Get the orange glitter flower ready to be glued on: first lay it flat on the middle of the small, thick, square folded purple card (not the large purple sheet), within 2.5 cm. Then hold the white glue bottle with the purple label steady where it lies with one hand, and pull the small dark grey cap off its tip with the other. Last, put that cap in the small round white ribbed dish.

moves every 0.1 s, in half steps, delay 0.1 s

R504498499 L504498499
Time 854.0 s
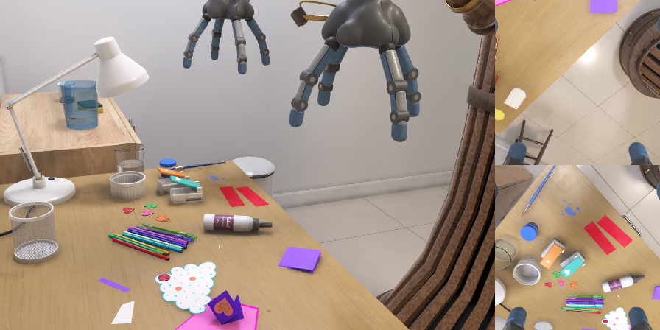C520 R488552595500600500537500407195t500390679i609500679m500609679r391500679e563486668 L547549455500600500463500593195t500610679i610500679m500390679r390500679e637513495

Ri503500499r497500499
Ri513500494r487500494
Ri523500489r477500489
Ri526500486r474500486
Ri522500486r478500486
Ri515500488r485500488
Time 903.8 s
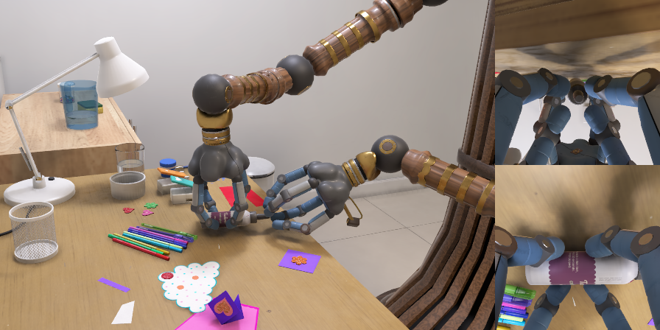C520 R491626513509600500567494426040t500468677i529495676m495528676r470505676e535561604 L519623513414551498538561431030t500524679i524500679m500475679r476500679e663596454

L485500501
Rt499521489i474521484m520474484r524478485 L494500500
Rt499521489m521474484
Rt499521489 L503498501
Rt499521489
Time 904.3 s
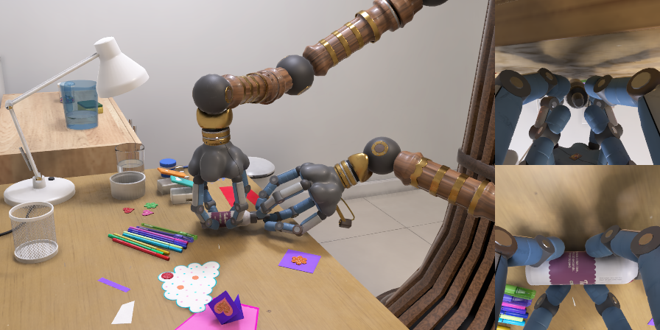C520 R491626513509600500567494426041t500468677i529495676m495528676r470505676e535561604 L515624513414551497539561431030t500524679i524500679m500475679r476500679e661597456

Rt499521489m521474484 Lt500495500i495500500m500505500r505500500
Rt499521489
Rt499521489 Lt500495500i495500500m500506500r505500500
Rt498521489 Lt500495500i495500500m500506500r505500500
Rt498521489 Lt500495500i495500500m500506500r505500500
Rt498521489 Lt500495500i494500500m500506500r505500500
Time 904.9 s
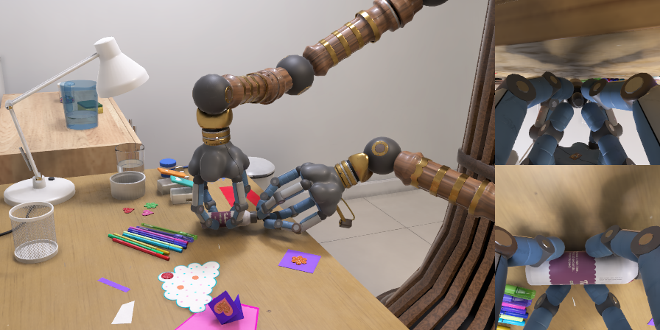C520 R491626513509600500567494426041t500468677i529495676m496528676r470505676e535561604 L515624513414551497538561431018t500519679i519500679m500481679r481500679e661597456

Rt498521489 Lt500500499i494500500m500501499r506500500
Rt498521489 Lt500500499i494500499r506500499
Rt498521489 Lt500497499i497500499m500505498r502500499
Rt498521489 Lt500488495i485500491m500516492r514500492
Rt498521489 Lt500480488i472500480m500529482r526500481
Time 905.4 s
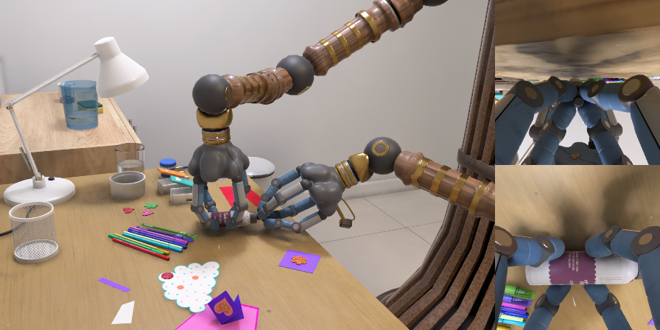C520 R491626513509600500567494426041t500468677i529495676m496528676r470505676e535561604 L515624513414551497538561431012t500516679i515500680m500485679r486500680e661597456

Rt498521489r525478485 Lt500475483i464500472m500535475r535500473
Rt498521489 L503498501m500533476
Rt498521489 L507498502r533500475
Rt498521489 L511498501
Rt498521489 L515496501i465501473
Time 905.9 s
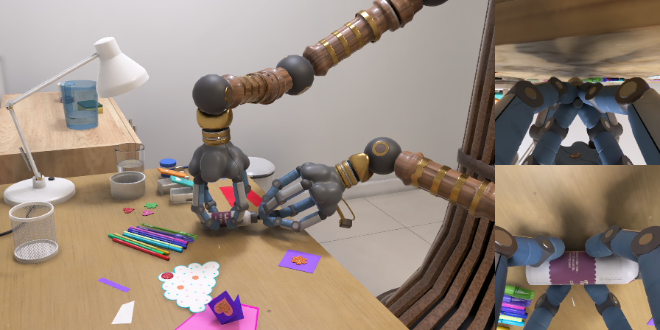C520 R491626513510600500567493426041t500468677i530495676m496529676r471505676e535561604 L516624513414551497538561431006t500514678i513500679m500488678r488500678e662597455

Rt498521489 L517496500499500498500
Rt498521489 L515498499
Rt498521489 L513498500
R503498501t498521489 L515496501
Rt498521488 L519496500
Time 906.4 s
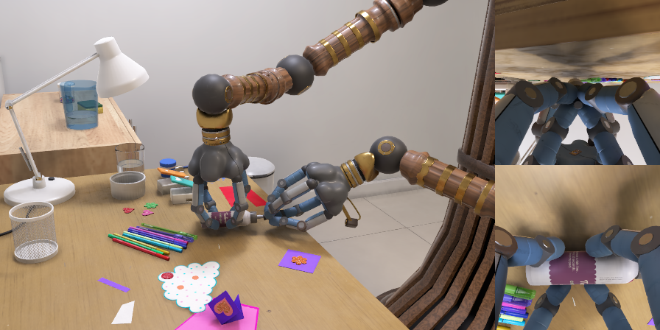C520 R491626513509600500567494426041t500468677i530495676m496529676r471505676e535561604 L519623513414551497538561431006t500513678i513500679m500488678r488500678e664596454

Rt498521488 L522498501
Rt498521488 L522496501
Rt498521489 L522496501t500478486
Rt498521489 L516496499
Rt498521489 L509498501
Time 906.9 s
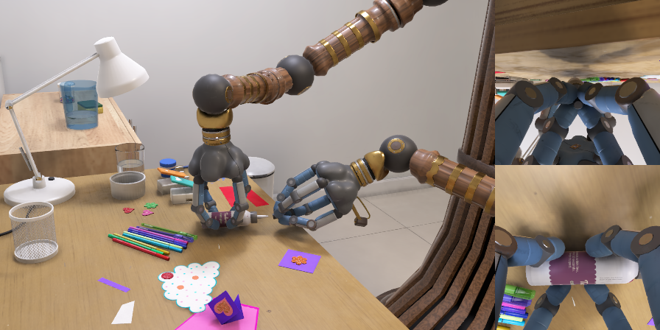C520 R491626513509600500567494426041t500468677i530495676m496529676r471505676e535561604 L524622513414551497539561431006t500513678i513500679m500488678r488500678e667595451

Rt498521489
Rt498521489
Rt498521489
R503498501499500504500t498518491i479519489m519478488r521480489 Lt500481489i471502479m500527481r528501481
R505502502499500511500t498515492i483518491m517482490r517482491 Lt500484490i474502482m500524484r524501484
R509504501501500515500t498513494i486516493m516485492r514483493 Lt500486492i477502485m500521487r521501487
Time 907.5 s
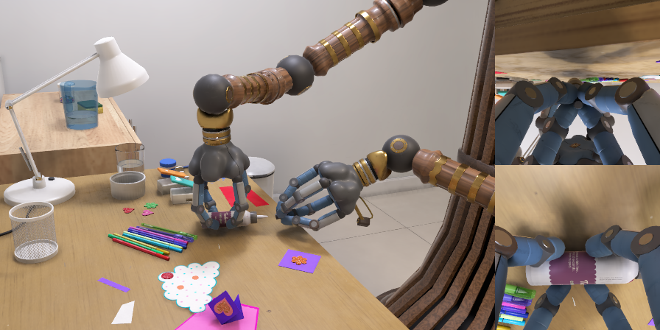C520 R491626513508600500567495426041t500468677i530495676m496529676r470505676e535562604 L525622512414551497539561431006t500514678i513500679m500488678r488500678e668595451

R509504501501500515500t498511495i487515494m515487493r512484494 Lt500487493i479502487m500519489r519500488
R506502500500500513500t499506497i493504497m504493497r506496497 Lt500488493i481502488m500517490r518500489
Rt500501500i499500500m500499500r501500500 Lt500489494i482502489m500516490r517500490
Rt500499500i501500500m500501500r500499500 Li483502489m500515491r516500490
R501498502t500498500i502501500m501501500r499498500 Lt500490494
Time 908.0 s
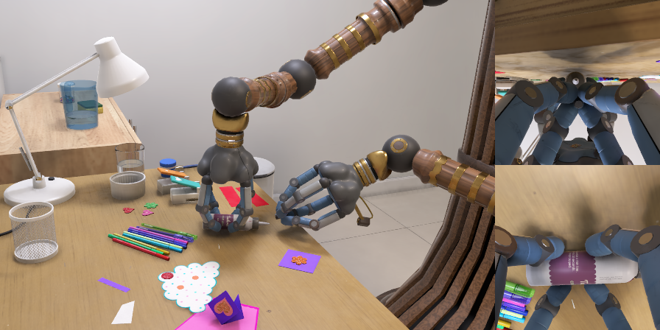C520 R492628512497600500567502426043t500467677i530494677m495530677r469507676e537565607 L525622513414551497539561431007t500514679i513500679m500488678r487501679e668595451

Ri502502500m501502500r498498500 Li483502490m500514491r515500491
Rt500498500i503502500m501502500r498498500 Li484502490
Rt500490501i512504501m503513501r489496501 Lt500490495m500514492
Rt500486501i516505501m505517501r485495501
Ri512504502m504513501r487495502
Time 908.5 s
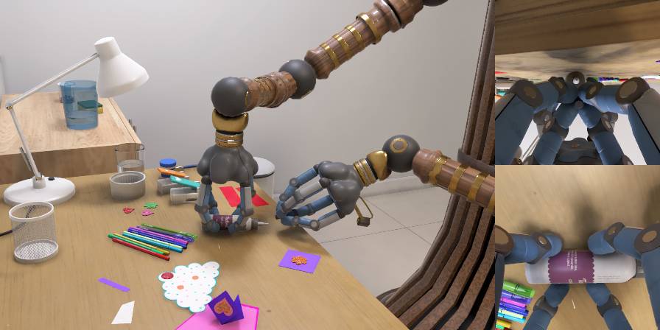C520 R492628513497600500567502426052t500462678i535496677m496534677r465505677e537565607 L525622513414551497539561431007t500515679i513501679m500488678r487501679e668595451

Rt500496500r493497501
Ri501501501r498499501
Rt500502500
hold
Rr501500500 Li485502491m500513492r514501491
R501486504
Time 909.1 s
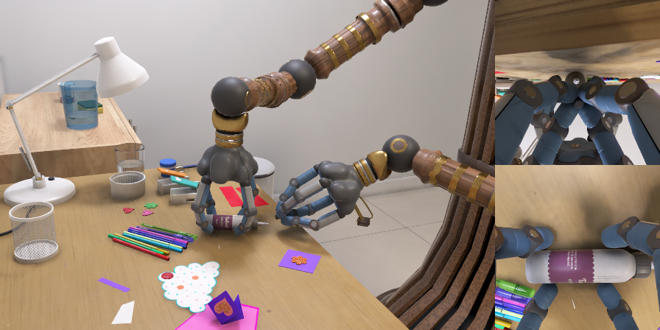C520 R492628513497600500567502426074t500453678i547500679m499547678r453501679e537565607 L525622513414551497539561431007t500515679i513501679m500488678r487501679e668595451

R501466504
R500440506e482474502
R501418508e476466504 Le502504506
R498406520e476466510
R498408537e472458529
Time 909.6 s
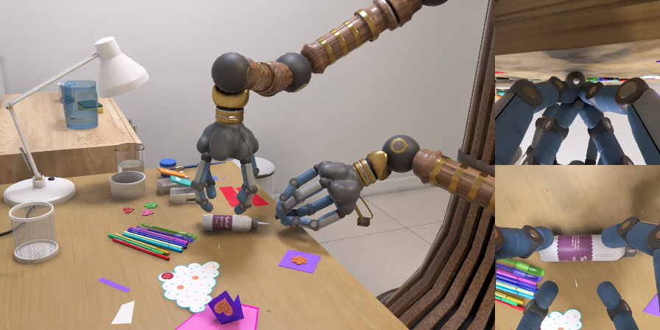C520 R492610515497600500567502426074t500453678i547500679m499547678r453501679e532559610 L525622513414551497539561431007t500515679i513501679m500488678r487501678e668595451

R493422560e463442559 L501486502
R490448582e462434587 L499464503
R487472598e468432604 L495442504m501513492r514500492
R488486606e484448603 L488426508
R488490601e503478588 L474432515501502497500i485503491
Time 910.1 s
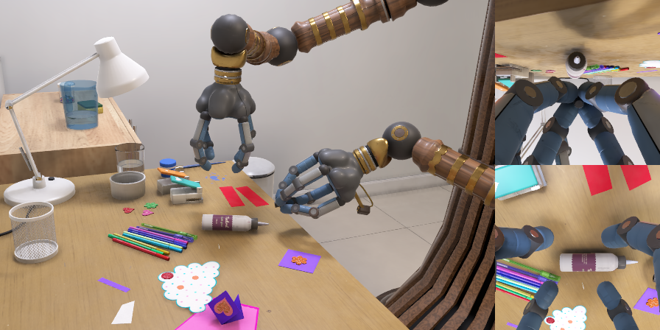C520 R489598534496600500567503426074t500453678i547500679m499547678r453501679e525546629 L524613513414551497539561431007t500515679i513501679m500488678r487501678e666595451

R490492588e511496570 L456456526502502495500r514501492e440518542
R490494577e512500559 L443476530502502493500e437526564
R491494573e507482559 L439488531502502493500e435518558
R494494570e504466560 L441496533504502494500
R495494565e508476554 L443502530504502494500
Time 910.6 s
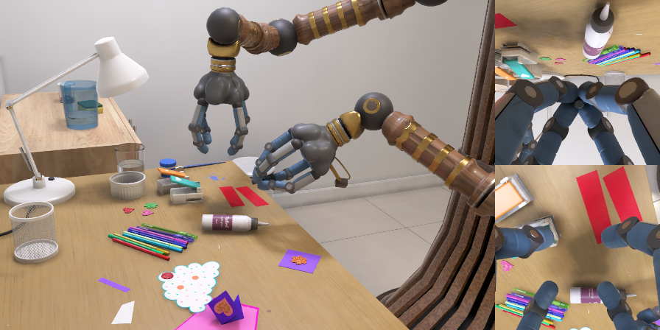C520 R485596557497600500567502426074t500453678i547500679m499547678r454501679e527542651 L510604520418557501541560431007t500515679i513501679m500488678r487501678e650599462

R494492568 L439504531502504495500e415468491
R493492572 L435500533502504495500e400448473
R492492575 L429498535502502495500e400448486
R491492585 L421498540504504494500
R491490596 L412498545504504494500
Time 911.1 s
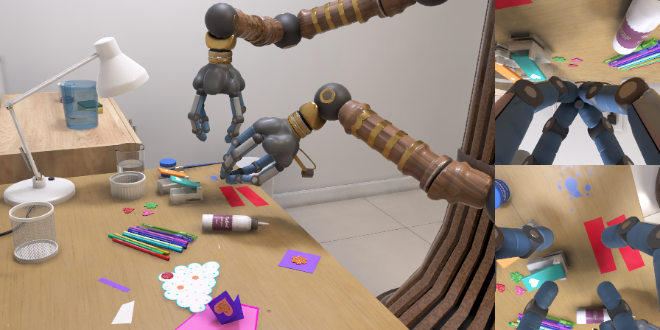C520 R482595580497600500568502426074t500453678i547500679m499547678r454501679e534538671 L489606531423563505544559432007t500515679i513501679m500488678r487501678e620587463

R490490601 L406496547504504494500
R489490599 L406496547504504492500
R489490597e534486556 L407494544504502494500
R491492592 L407494544502502495500
R493492572 L407496544502504495500e412428551
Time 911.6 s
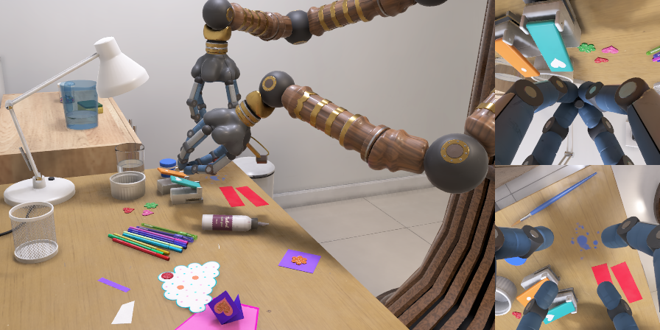C520 R479593606497600500567502426074t500453678i547500679m499547678r454501679e543537686 L465606544428568509546558433007t500515679i513501679m500488678r487501678e598575471

R496494550 L407496544504504494500
R500496523 L409494542504502494500
L414494540504502494500
L431494532503502497500
L452494521502502499500
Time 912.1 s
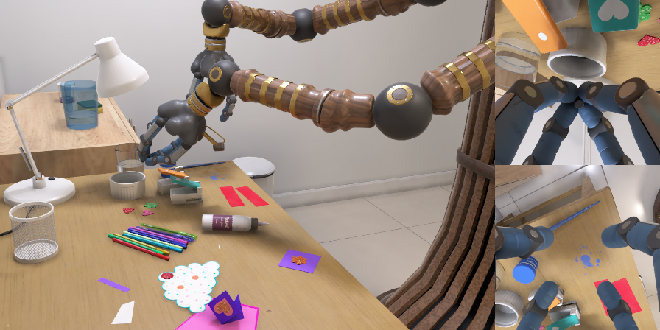C520 R478592615497600500567502426074t500453678i547500679m499547678r454501679e548536693 L440606557433573513548556433007t500515679i513501679m500488678r487501678e577556489

R504496499 L477494508
hold
Lt500489494m500513493
L502498495
hold
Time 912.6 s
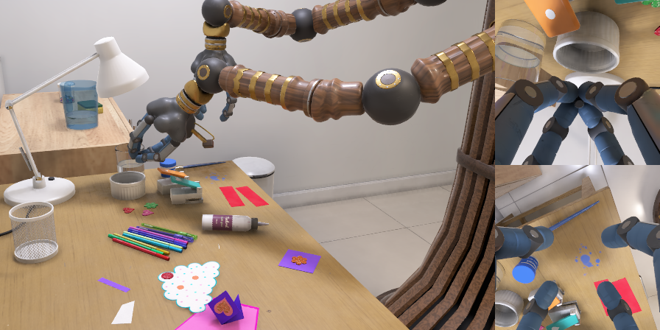C520 R478592615497600500567502426074t500453678i547500679m499547678r454501679e548536693 L435605559433573514548557433007t500515679i513501679m500488678r487501678e573551496

hold
L503498497
R503498497
hold
hold
hold
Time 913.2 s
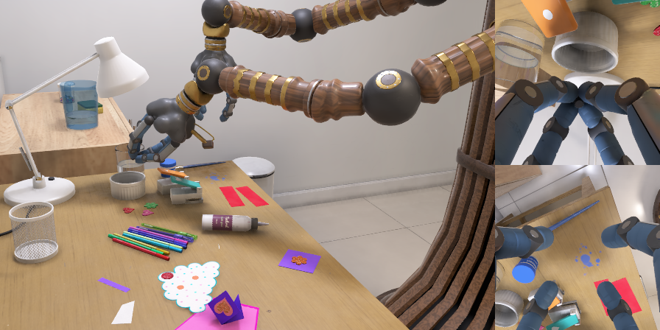C520 R478592615497600500567502426074t500453678i547500679m499547678r454501679e548536692 L435605558433573514548557433007t500515679i513501679m500488678r487501678e573551496

L492508501
L482520502
L477526501
L477526501
L479526501
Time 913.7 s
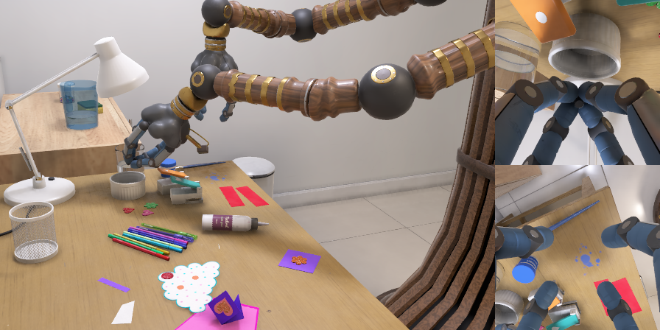C520 R478592615497600500567502426074t500453678i547500679m499547678r454501679e548536692 L431610559433573514548557433007t500515679i513501679m500488678r487501678e571549501

L482522502t500492495i489501494m500510494r510501494
L492510501t500497498i496500498m500503498r504500498
Lt500501500i501500500m500499500r499500500
L505498496t500501500i501500500m500499500r499500500
Lt500502500i502501500m500498500r498500500
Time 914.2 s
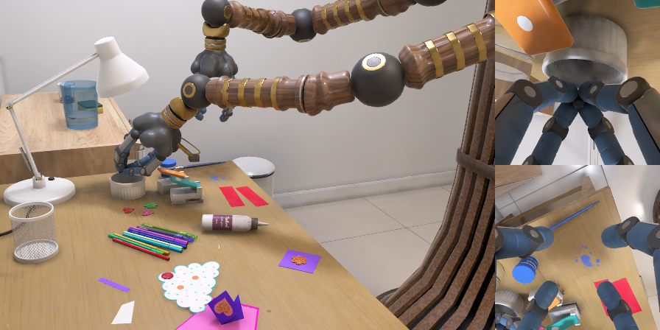C520 R478592615497600500567502426074t500453678i547500679m499547678r454501679e548536692 L426615560433573514548557433009t500516679i514501679m500487678r486501679e569545510

Lt500502500m500498500r498500500
Lt500505500i506500500m500493500r495500500
Lt500509500i510499500m500489500r490500500
Lt500507500r491499500
hold
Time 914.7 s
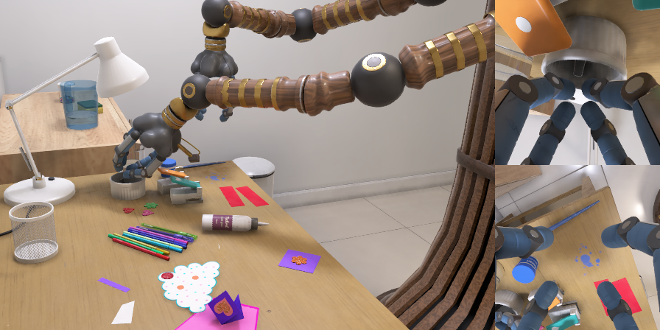C520 R478592615497600500567502426074t500453678i547500679m499547678r454501679e548536692 L426615560433573514548557433021t500522679i520501679m500481678r481501679e569545510

hold
hold
hold
hold
hold
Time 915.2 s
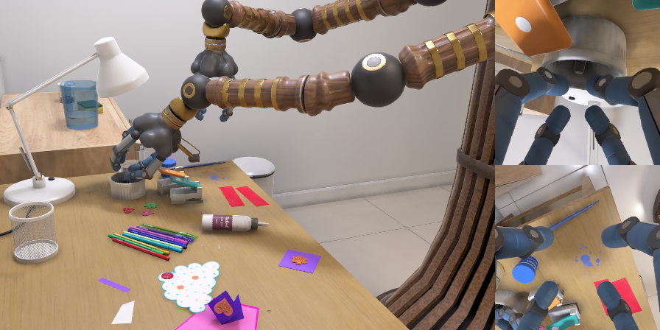C520 R478592615497600500567502426074t500453678i547500679m499547678r454501679e548536692 L426615560433573514548557433031t500526679i526500679m500475678r474500679e569545510

hold
L506494500
L508494499
hold
hold
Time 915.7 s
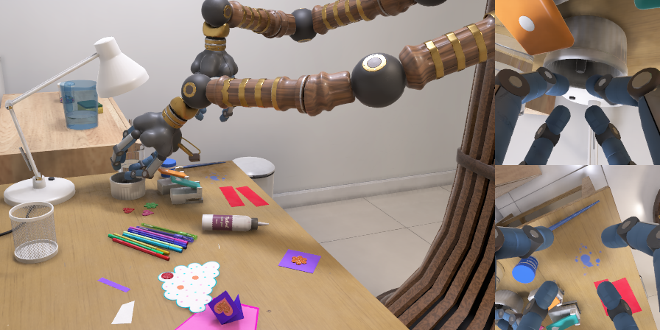C520 R478592615497600500567502426074t500453678i547500679m499547678r454501679e548536692 L427615560433573514548557433031t500526679i526500679m500475678r474500679e569546509

L504496499
L506494498
L514482497
L525468493
R503496497 L539452491e505510446
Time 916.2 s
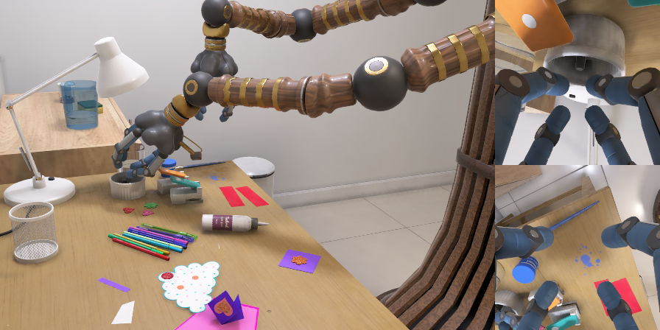C520 R478592615497600500567502426074t500453678i547500679m499547678r454501679e548536692 L428612559433573514548557433031t500526679i526500679m500475678r474500679e570547507

L551444489e512514437
L563444487
L571448484
L571454484
L565460486
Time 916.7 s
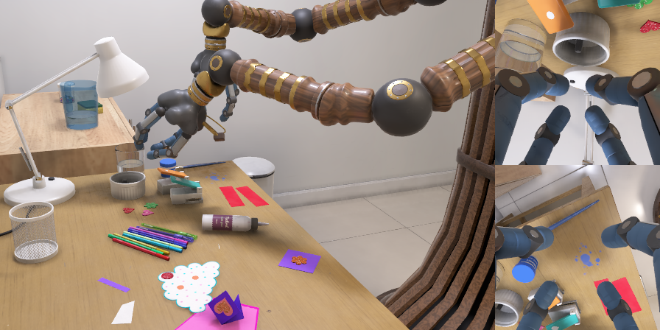C520 R478592615497600500567502426074t500453678i547500679m499547678r454501679e548536692 L444598556433573514548557433031t500526679i526500679m500475678r474500679e576554487

L552470491
R502498499 L535478492499500498500
L520488495
hold
hold
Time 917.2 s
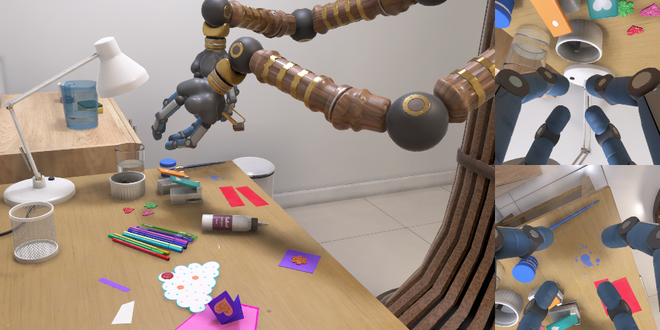C520 R478592615497600500567502426074t500453678i547500679m499547678r454501679e548536692 L454592554433573514548557433031t500526679i526500679m500475678r474500679e581558479

hold
hold
hold
hold
L502498499
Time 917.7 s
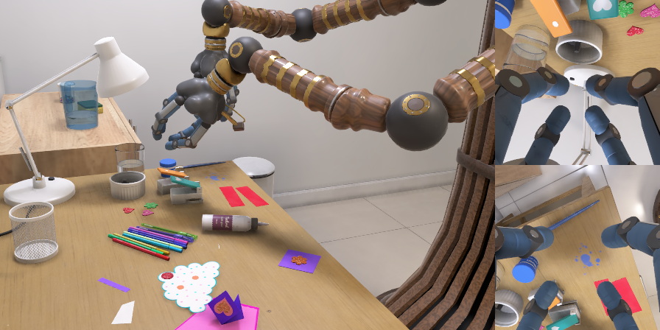C520 R478592615497600500567502426074t500453678i547500679m499547678r454501679e548536692 L454592554433573514548556433031t500526679i526500679m500475678r474500679e581558479

hold
L502498499
hold
